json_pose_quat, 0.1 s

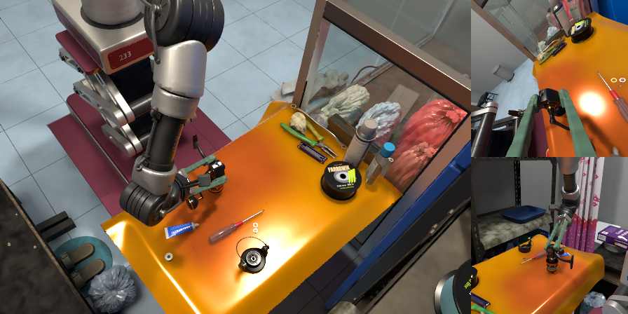R 488 -23 118, -20 80 -57, 89 -10 -45, 42. Camera 898 -342 909, -42 40 -82, 64 77 4
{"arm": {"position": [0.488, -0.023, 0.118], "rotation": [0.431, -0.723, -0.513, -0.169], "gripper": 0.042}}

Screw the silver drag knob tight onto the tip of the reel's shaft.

{"arm": {"position": [0.489, -0.024, 0.116], "gripper": 0.032}}
